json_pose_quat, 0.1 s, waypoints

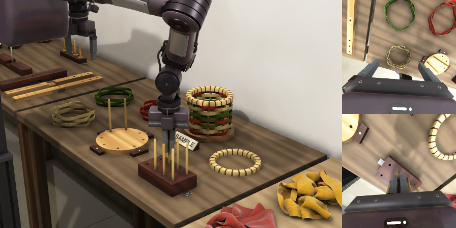R 333 -274 93, 0 0 -100, 71 -71 0, 6. L 373 284 237, 0 0 -100, 26 -97 0, 110. Base. Camera -565 -1444 821, 56 73 -39, 79 -61 -1
{"right": {"position": [0.333, -0.274, 0.093], "rotation": [0.002, -0.924, -0.383, -0.001], "gripper": 0.006}, "left": {"position": [0.373, 0.284, 0.237], "rotation": [0.000, -0.991, -0.130, 0.002], "gripper": 0.110}, "base": [0.000, 0.000, 0.000]}

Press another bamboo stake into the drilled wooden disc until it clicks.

{"right": {"position": [0.331, -0.256, 0.144], "gripper": 0.000}, "left": {"rotation": [-0.003, -0.991, -0.136, 0.002]}}
